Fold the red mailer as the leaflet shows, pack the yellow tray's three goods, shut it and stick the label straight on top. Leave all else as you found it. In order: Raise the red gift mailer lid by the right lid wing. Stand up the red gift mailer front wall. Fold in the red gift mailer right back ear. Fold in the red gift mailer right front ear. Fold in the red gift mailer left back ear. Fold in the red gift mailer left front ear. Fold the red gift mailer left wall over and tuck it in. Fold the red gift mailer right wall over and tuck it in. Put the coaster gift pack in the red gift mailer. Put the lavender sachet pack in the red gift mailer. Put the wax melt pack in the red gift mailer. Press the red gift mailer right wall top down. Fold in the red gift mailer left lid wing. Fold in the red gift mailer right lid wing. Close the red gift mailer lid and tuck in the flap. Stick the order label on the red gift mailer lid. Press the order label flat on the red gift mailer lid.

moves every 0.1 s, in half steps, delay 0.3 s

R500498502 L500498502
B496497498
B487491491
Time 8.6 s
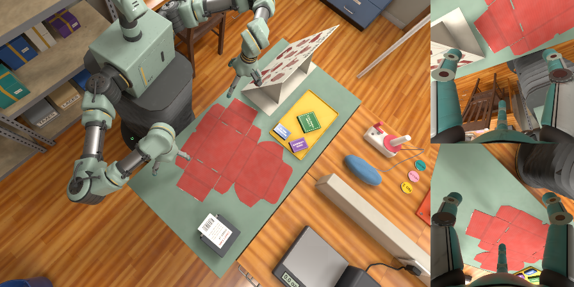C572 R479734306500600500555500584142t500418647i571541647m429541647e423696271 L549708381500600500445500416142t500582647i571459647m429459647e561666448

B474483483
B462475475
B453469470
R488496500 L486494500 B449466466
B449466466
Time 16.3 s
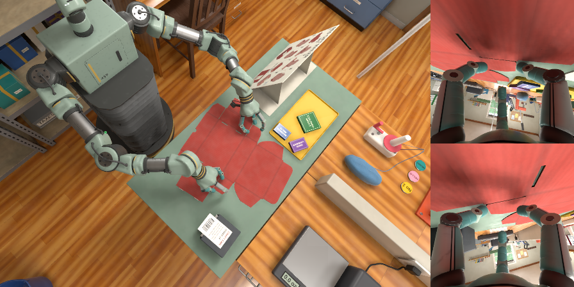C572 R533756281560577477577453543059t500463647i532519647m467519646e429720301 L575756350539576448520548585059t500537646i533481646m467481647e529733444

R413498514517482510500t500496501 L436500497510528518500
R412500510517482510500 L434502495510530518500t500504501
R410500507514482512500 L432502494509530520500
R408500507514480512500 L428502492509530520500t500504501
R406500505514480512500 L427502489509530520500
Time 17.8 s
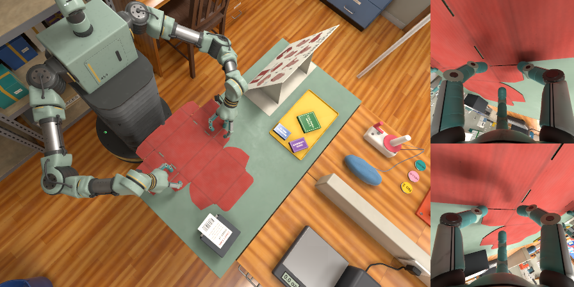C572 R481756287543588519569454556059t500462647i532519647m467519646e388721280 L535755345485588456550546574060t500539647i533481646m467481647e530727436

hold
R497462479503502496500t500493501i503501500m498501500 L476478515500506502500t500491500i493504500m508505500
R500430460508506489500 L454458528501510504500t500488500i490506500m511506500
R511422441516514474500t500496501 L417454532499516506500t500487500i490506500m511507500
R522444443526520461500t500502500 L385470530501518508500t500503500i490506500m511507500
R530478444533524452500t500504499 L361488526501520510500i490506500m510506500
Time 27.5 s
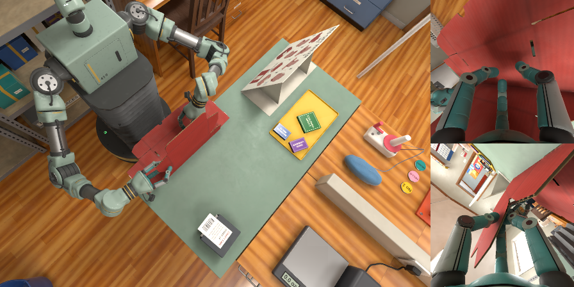C572 R479737298577512563436520574000t500486644i504500642m493501643e374754290 L499749346472588462553547571027t500532651i514492647m486492647e528728430

R465526533446494466500 L579484600
R467528532444494466500 L556488573
R470530528444492468500 L531492539
R472534526442490469500
R475534523441490473500
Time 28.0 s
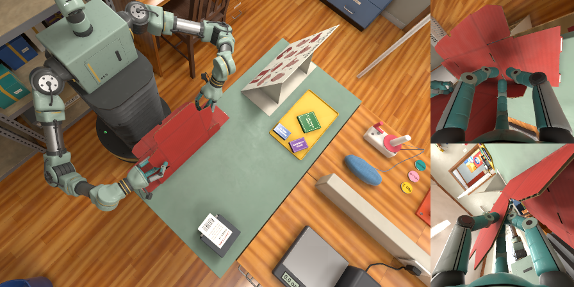C572 R474739302577515561440548564000t500486644i504501642m493501643e368757292 L516746367472588462553547571016t500516647i514492647m486492647e531723453

R477536521439490477500i486493491
R477534517442488482500m516494490
R484524512455492487500
hold
R495506503490498499500
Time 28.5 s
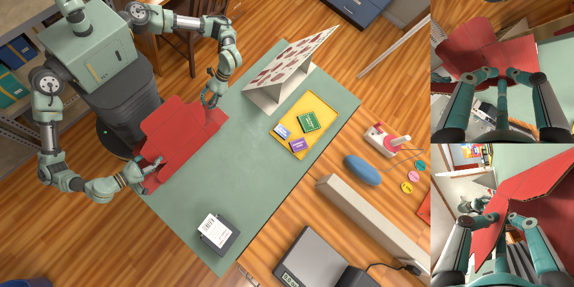C572 R468746307578523559451580534000t500486644i504501643m493501643e360758293 L520745372472588463553547571016t500516647i514492647m486492647e531722458

hold
hold
hold
hold
hold
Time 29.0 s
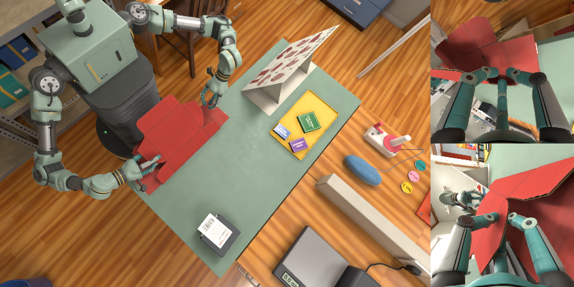C572 R466749309577529557455588516000t500486644i504501643m493501644e357757292 L520745372472588463553547571016t500516647i514492647m486492647e531722458

R498502502 L500498502
hold
hold
hold
hold
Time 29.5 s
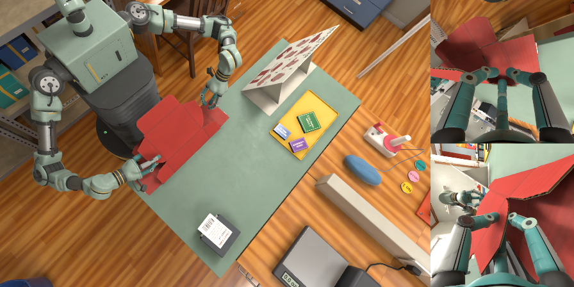C572 R466749309577529557455588516000t500486644i504501643m493501644e357757293 L520745372472588463553547571016t500516647i514492647m486492647e531722458

hold
hold
hold
hold
hold
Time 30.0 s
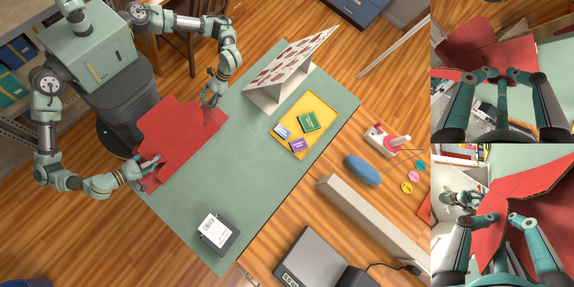C572 R466749309577529557455588516000t500486644i504501643m493501644e357757293 L521745372472588463553547571016t500516647i514492647m486492647e531722458

hold
hold
hold
hold
hold
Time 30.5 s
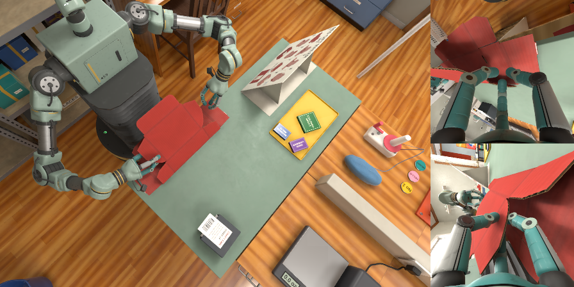C572 R466749309577529557455588516000t500486644i504501643m493501644e357757293 L521745372472588463553547571016t500516647i514492647m486492647e531722458

hold
hold
hold
hold
hold
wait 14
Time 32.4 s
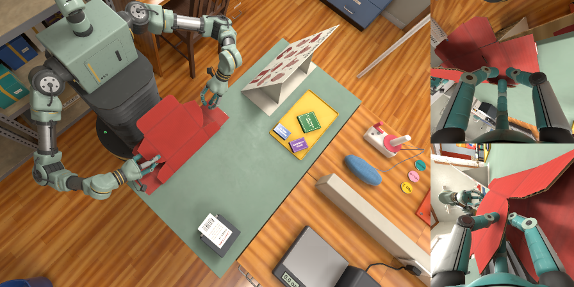C572 R466749309577529557454588516000t500486644i504501643m493501644e357757293 L521745372472588463553547571016t500516647i514492647m486492647e531722458

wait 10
R500500500504502503500e509508505
R507488495523506507500 Le499508494
R514476488544510514500
R523466481562512521500
R528462476569512528500
R532462474568512534500t500511495i485493490
R535462471565512538500
R537466469565510540500
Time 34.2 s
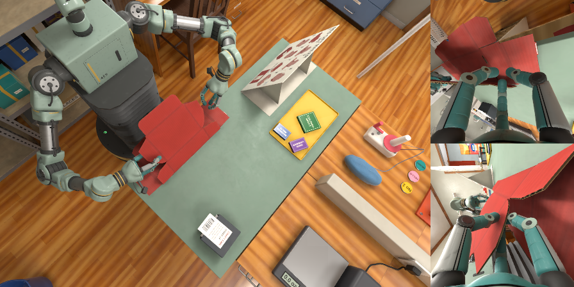C572 R468745307578522559449577538000t500487644i504501643m493501644e362759294 L520745372472588463553547571016t500516647i514492647m486492647e531723457

R539470465565508540500 L493498495
R542476464565506542500t500511494 L471500463
R542482462563506541500 L444504425
R535488467550506533500 L424506394
R526492475537504524500 L416506381
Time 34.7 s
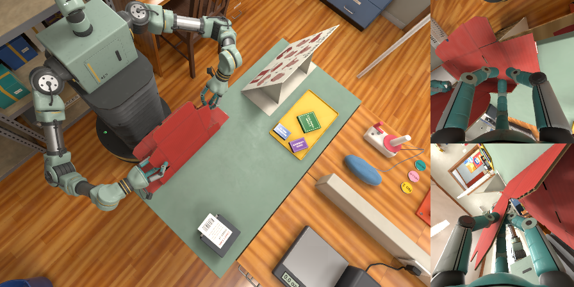C572 R475739301577515562438540568000t500487645i504501643m493501644e370756291 L520745372472588463553547571016t500516647i514492647m486492647e531723457

R512496488520502513500m517493489 L414504381
L414506383
L423512386
L439520390
L465532408
